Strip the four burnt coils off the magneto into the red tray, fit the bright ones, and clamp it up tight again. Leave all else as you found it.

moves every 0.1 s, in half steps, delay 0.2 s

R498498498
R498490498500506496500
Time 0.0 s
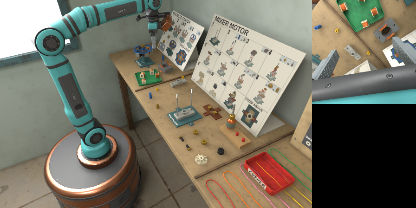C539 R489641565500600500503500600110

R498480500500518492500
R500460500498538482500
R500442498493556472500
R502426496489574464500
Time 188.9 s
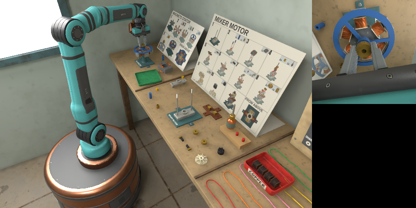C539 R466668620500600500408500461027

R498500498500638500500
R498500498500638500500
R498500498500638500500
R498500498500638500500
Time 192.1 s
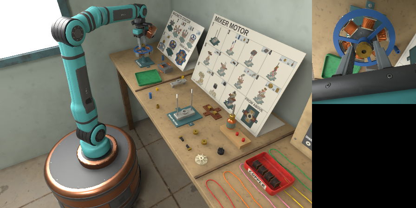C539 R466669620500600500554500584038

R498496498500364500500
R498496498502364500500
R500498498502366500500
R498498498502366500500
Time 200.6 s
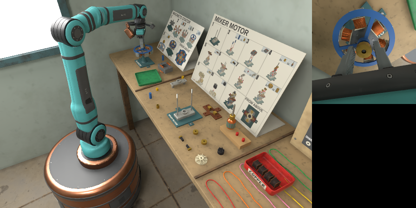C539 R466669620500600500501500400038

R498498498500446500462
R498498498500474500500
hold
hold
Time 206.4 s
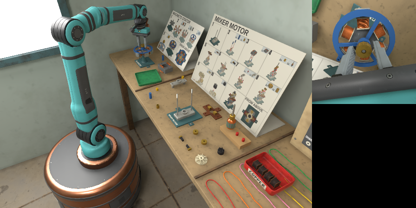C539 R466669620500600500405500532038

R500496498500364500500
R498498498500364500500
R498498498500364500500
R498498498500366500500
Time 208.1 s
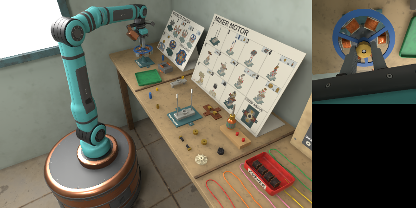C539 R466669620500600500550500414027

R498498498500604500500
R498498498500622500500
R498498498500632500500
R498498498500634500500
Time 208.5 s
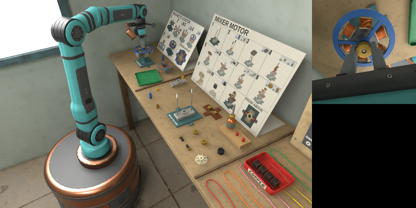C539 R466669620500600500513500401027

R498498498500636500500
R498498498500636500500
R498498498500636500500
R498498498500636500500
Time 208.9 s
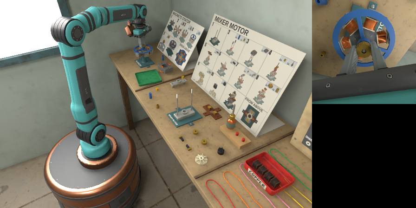C539 R466669620500600500438500422027

R498498498500636500500
R498498498500636500500
R498498498500634500500
R498498498500634500500
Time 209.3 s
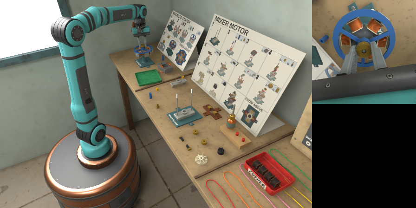C539 R466669620500600500400500491027

R498498498500636500500
R498498498500636500500
R498498498500636500500
R498498498500636500500
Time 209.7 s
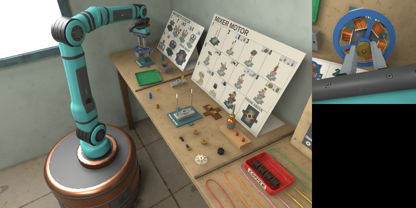C539 R466669620500600500424500565027

R498498498500636500500
R498498498502636500500
R498498498502636500500
R498498498502636500500
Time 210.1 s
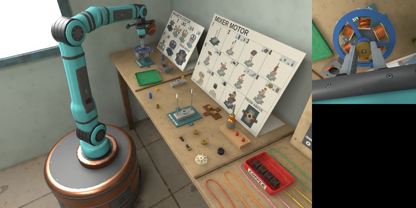C539 R466669620500600500495500600027

R498498498500636500500
R498498498500636500500
R498498498500636500500
R498498498500634500500
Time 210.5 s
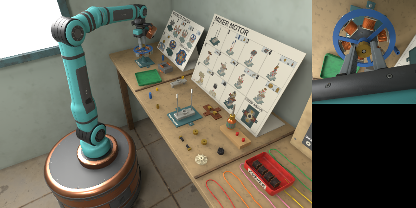C539 R466669620500600500568500573027

R498498498500624500500
R498498498500612498500
R498498498500582498500
R498498498500550500511
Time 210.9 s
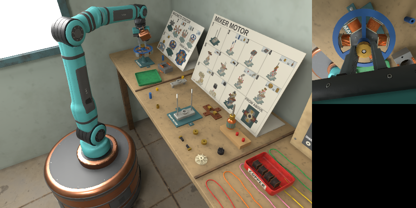C539 R466669620500600500600500505027

hold
hold
R498498498500502498500
R498498498500498498500
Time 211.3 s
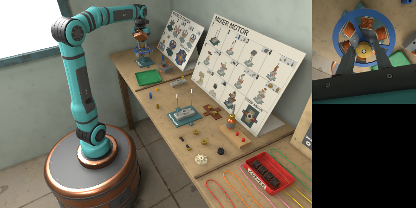C539 R466669620499600500597501475038

R498498498500476498500
R498496498500444500500
R498496498500408500500
R498496498500382500500
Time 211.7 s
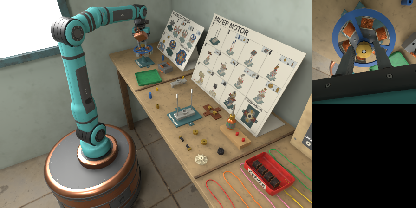C539 R466670620500600500598500481038

R498498498500368500500
R498498500500362500500
R498498500500362500500
R498498498502362500500
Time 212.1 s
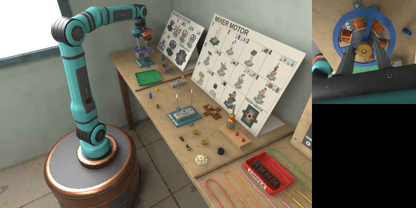C539 R466669619500600500588500547038

R498498498502362500500
R498496496502360500500
R498496498500360500500
R498496498500360500500
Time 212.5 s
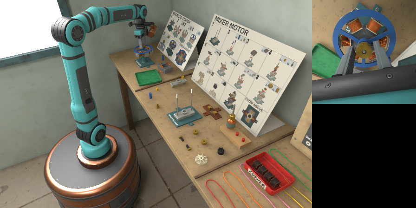C539 R466670620500600500526500597038

R498498498500362500500
R500498498502362500500
R498498498502362500500
R498496498502360500500
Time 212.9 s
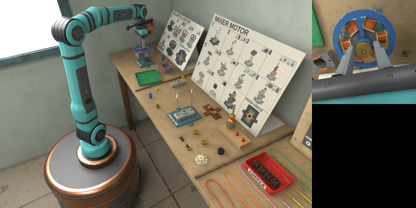C539 R466669620500600499446500584038

R498498498500360500500
R498498498500360500500
R498498498500362500500
R498496498500362500500
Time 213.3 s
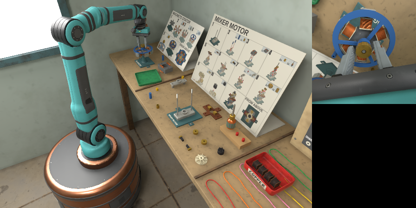C539 R466669620500600500401500517038

R498496498500362500500
R500496498500362500500
R498498500500374500500
R498498498500390500500
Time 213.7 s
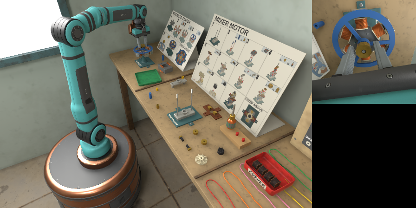C539 R466669620500600500420500439038

R498498498500422500500
R498498498500454500462
R498496498500480500500
hold
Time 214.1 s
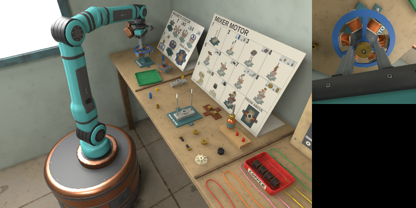C539 R466669620500600500470500405038

hold
hold
hold
R498496498500532500500
R498496498500566500500
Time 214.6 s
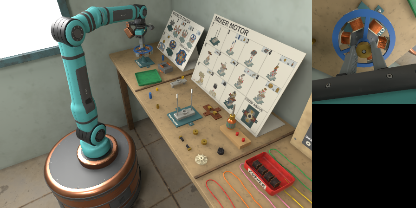C539 R466669620500600500475500403027

R498496498500604500500
R498498498500622500500
R498498498500634500500
R498498498500638500500
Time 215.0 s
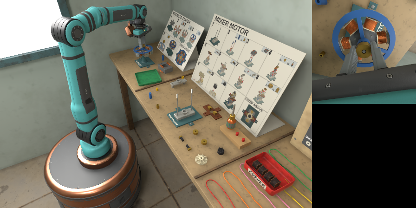C539 R466670620500600500439500421027

R498498498500638500500
R498498498500638500500
R498498498500638500500
R498498498500640500500
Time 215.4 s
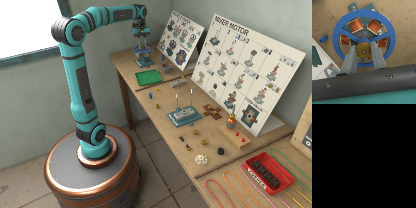C539 R466670620500600500401500490027

R498498498500640500500
R498498498500638500500
R498498498500638500500
R498498498500638500500
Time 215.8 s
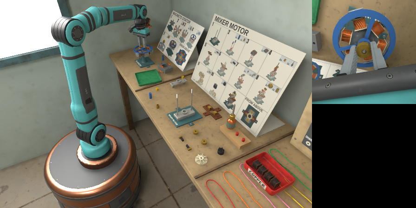C539 R466670620500600500425500566027

R498498498500640500500
R498498498500638500500
R498498498500634500500
R498498498500622500500
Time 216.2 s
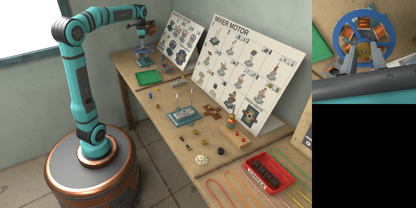C539 R466670620500600500497500600027

R498498498500600500500
R498496498500562500500
R498496498500530500500
hold
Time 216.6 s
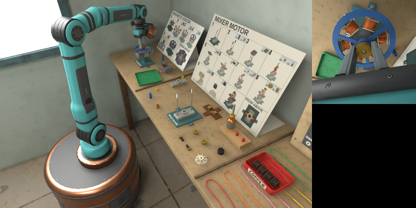C539 R466670620500600500559500581030

hold
hold
R498496498500500500513
hold
hold
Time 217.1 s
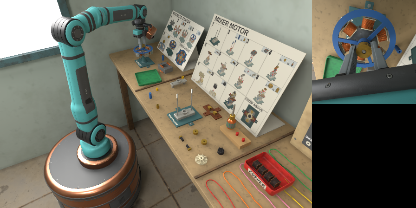C539 R466670620500600500565500576029

hold
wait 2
R498476498
R498452496
R492414486
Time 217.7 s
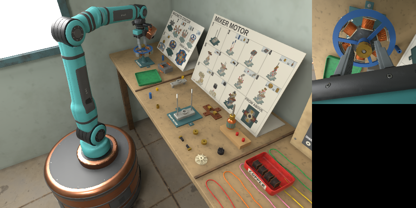C539 R466670620500600500565500576042

R481390472500500500538
R465386443
R448400417
R440422401
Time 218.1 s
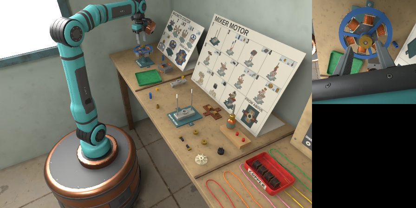C539 R465658618500600500565500576056

R440438403
R450456421
R465470443
R479482469
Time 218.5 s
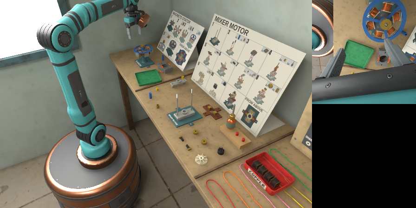C539 R456643603500600501565500576080

hold
hold
hold
hold
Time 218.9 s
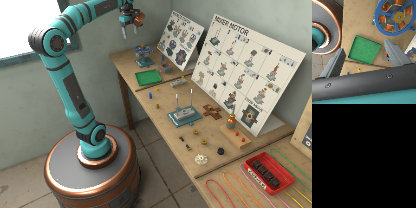C539 R452640596500600500565500576080

R498498498
hold
hold
hold
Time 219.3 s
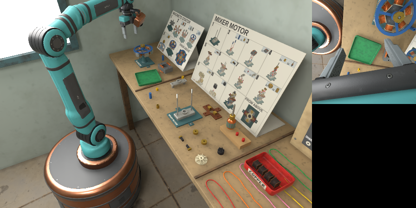C539 R452640596500600500565500576080

hold
hold
hold
hold
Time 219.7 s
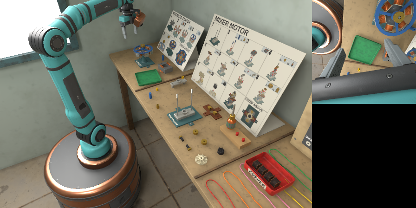C539 R452640596500600500565500576080

done
